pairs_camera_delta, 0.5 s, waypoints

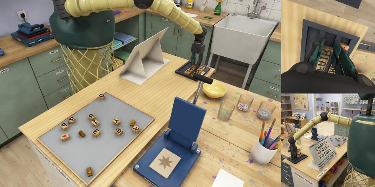R 410 -228 1448, 4 81 59, 76 35 -54, 33. Base. Camera 770, 0 -79 -62

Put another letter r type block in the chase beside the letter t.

position x=-4 y=+2 z=+6 rotation rx=-2.0 ry=+1.6 rz=-1.4 grip=-9 | base forward=+0 left=+0 turn_left=+0.0
